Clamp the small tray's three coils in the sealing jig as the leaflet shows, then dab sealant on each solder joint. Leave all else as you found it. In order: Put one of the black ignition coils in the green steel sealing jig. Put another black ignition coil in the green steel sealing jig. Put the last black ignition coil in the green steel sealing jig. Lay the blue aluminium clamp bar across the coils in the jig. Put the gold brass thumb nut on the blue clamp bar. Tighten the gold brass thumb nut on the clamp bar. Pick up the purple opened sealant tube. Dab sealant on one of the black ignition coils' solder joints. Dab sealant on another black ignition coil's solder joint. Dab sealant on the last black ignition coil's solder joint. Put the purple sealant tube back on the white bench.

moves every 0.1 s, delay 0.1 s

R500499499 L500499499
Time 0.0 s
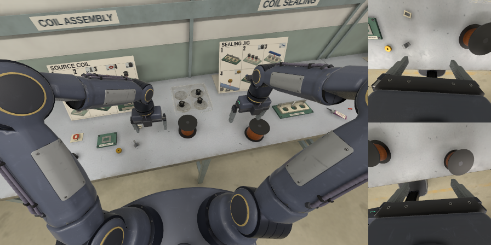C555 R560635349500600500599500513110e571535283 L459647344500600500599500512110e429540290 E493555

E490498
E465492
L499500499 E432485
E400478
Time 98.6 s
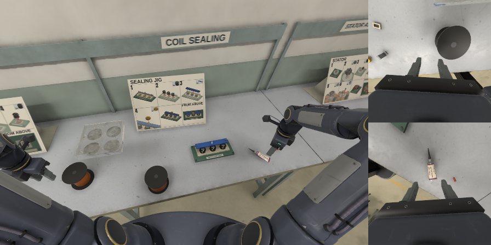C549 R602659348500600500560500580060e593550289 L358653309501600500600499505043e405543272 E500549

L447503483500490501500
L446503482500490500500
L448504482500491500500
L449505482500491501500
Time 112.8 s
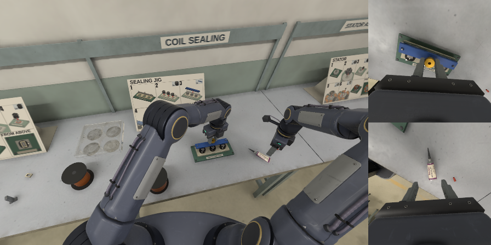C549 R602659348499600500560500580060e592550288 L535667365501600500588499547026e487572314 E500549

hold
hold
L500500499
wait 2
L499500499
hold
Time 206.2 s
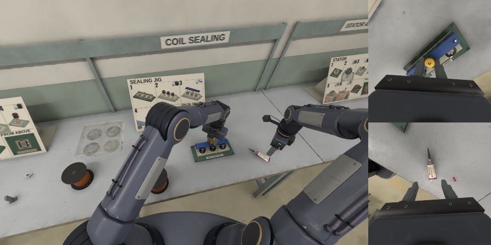C549 R601659348499600500560500580060e592550288 L535670366500600499581499441026e488574315 E500549

L499499499500540500500
L499499499500540500500
L499499499500540500500
L499499499500541499500
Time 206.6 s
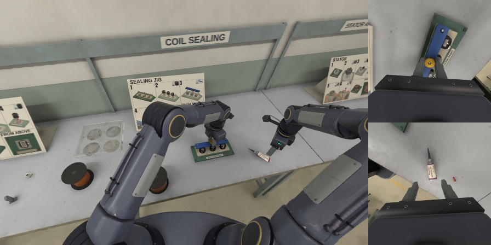C549 R602659348499600500560500580060e592550288 L535670365499600499546499411026e485575317 E500549

L499499499500540499500
L499499499500541500500
L499499499500541500500
L499499499500541500500
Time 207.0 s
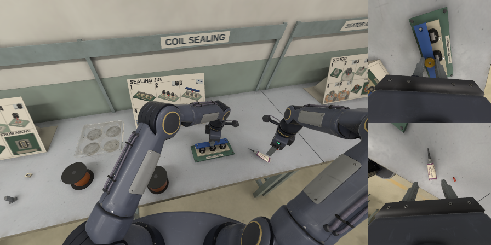C549 R602659348499600500560500580060e592550288 L535670365499600499481499402026e482576320 E500549

L499499499500540500500
L500499499500540500500
L500499499500541500500
L500499499500541500500
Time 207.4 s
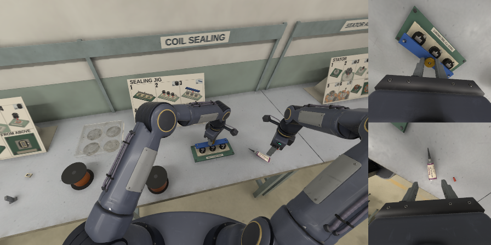C549 R602659348499600500560500580060e592550288 L535670365499600500429499429026e479578322 E500549

L499499499500541500500
L499499499500541500500
L499499499500541500500
L499499499500541500500
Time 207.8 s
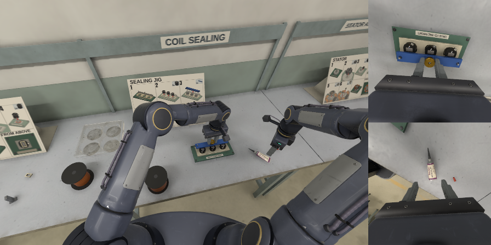C549 R602659348499600500560500580060e592550288 L535670365499600501402499482026e476579324 E500549

L499499499500542500500
L499499499500541500500
L499499499500536500500
L499499499500522500500
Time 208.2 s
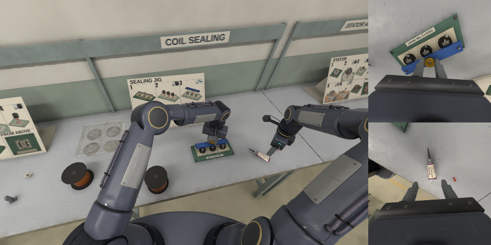C549 R602659348499600500560500580060e592550288 L535670365499600501408499540026e474582326 E500549

hold
hold
L499499499500500500515
hold
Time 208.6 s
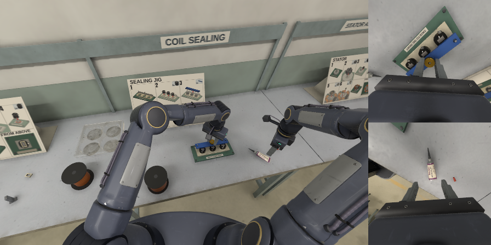C549 R602659348499600500560500580060e592550288 L535670365500600501417499556026e473582326 E500549

hold
hold
hold
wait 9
L499499499500496500500
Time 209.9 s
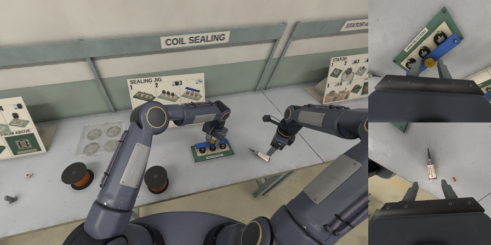C549 R602659348499600500560500580060e592550288 L535670365500600501417499556041e473582326 E500549

L499499499500485500500
L499499499500474500500
L499499499500469500500
L499499499501468500500
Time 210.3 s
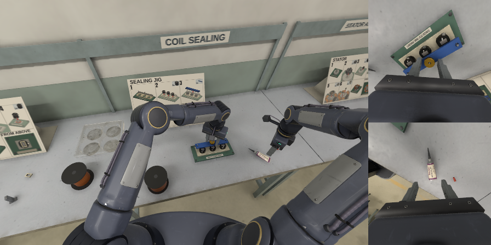C549 R602659348499600500560500580060e592550288 L535670365499600501408499539041e474582326 E500549

L499499499501468500500
L499499499500468500500
L499499499500469499500
L499499499500469499500
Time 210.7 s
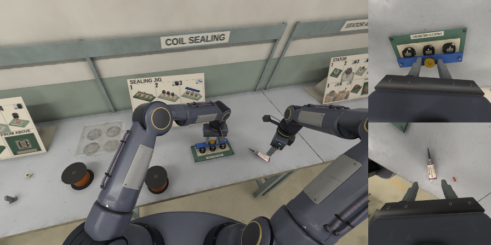C549 R602659348499600500560500580060e592550288 L535670365499600501400499492041e476580324 E500549

L499499499500469500500
L500499499500469500500
L499499499500468500500
L499499499500468500500
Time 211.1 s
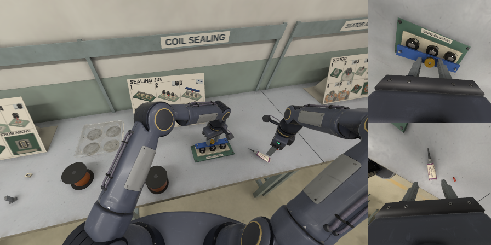C549 R602659348499600500560500580060e592550288 L535670365499600500411499454041e478578323 E500549

L499499499500469500500
L499499499500469500500
L499499499500469500500
L500499499500468500500
